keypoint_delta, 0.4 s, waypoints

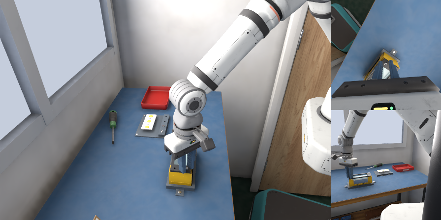R 43 490 471, 1 100 1, -84 1 -54, 18. Camera 1371, -2 54 84, 100 3 0

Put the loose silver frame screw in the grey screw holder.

R500500500499500465502500535
